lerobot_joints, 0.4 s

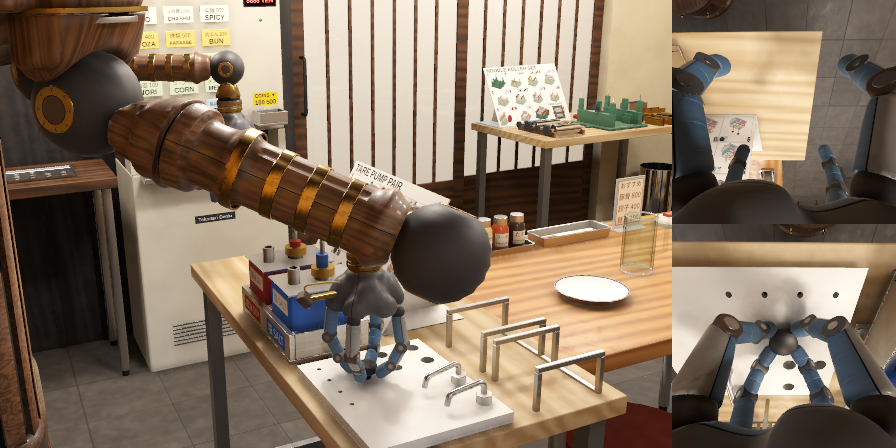R joints 47 72 -110 122 64 -84 35, 506 -119 24, 0 0 -100, 71 71 0, 34, tips 0 -27 178, 26 0 178, 0 26 178, -27 -1 178. L joints 93 87 -93 115 86 -88 -24, 498 570 194, 1 -1 -100, -70 71 -1, 176, tips 0 98 179, 97 0 179, 0 -98 179, -98 0 179. Torso joints 323. Base. Camera -26 -1191 639, 39 87 -29, 91 -42 -2
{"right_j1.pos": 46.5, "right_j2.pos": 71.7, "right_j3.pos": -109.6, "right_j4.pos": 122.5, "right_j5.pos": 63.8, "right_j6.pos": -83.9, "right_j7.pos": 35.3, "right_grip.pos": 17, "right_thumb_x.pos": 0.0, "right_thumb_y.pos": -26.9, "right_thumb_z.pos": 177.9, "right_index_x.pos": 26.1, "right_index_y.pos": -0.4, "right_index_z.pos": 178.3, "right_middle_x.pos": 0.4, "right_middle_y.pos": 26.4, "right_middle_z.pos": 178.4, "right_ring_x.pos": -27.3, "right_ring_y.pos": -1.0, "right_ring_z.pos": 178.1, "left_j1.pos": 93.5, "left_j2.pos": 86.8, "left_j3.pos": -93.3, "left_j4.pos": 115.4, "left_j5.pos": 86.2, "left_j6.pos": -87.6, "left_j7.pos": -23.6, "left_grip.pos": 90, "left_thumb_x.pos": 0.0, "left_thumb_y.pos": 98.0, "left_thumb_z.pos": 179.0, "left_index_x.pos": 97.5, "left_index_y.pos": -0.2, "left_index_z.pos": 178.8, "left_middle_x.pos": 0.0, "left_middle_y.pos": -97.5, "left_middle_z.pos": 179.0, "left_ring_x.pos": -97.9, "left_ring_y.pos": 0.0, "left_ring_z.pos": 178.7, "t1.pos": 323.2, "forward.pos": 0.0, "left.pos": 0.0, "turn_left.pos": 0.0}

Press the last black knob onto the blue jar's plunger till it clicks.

{"right_j1.pos": 46.5, "right_j2.pos": 72.1, "right_j3.pos": -108.8, "right_j4.pos": 123.0, "right_j5.pos": 64.5, "right_j6.pos": -84.5, "right_j7.pos": 35.5, "right_grip.pos": 10, "right_thumb_x.pos": 0.0, "right_thumb_y.pos": -10.1, "right_thumb_z.pos": 168.7, "right_index_x.pos": 0.2, "right_index_y.pos": 0.3, "right_index_z.pos": 163.1, "right_middle_x.pos": 0.4, "right_middle_y.pos": 0.5, "right_middle_z.pos": 163.2, "right_ring_x.pos": -0.9, "right_ring_y.pos": 0.3, "right_ring_z.pos": 163.7, "left_j1.pos": 93.5, "left_j2.pos": 86.8, "left_j3.pos": -93.3, "left_j4.pos": 115.4, "left_j5.pos": 86.2, "left_j6.pos": -87.6, "left_j7.pos": -23.6, "left_grip.pos": 90, "left_thumb_x.pos": 0.0, "left_thumb_y.pos": 98.3, "left_thumb_z.pos": 179.2, "left_index_x.pos": 97.5, "left_index_y.pos": -0.1, "left_index_z.pos": 178.8, "left_middle_x.pos": 0.8, "left_middle_y.pos": -98.4, "left_middle_z.pos": 179.4, "left_ring_x.pos": -98.1, "left_ring_y.pos": 0.7, "left_ring_z.pos": 178.6, "t1.pos": 323.3, "forward.pos": 0.0, "left.pos": 0.0, "turn_left.pos": 0.0}
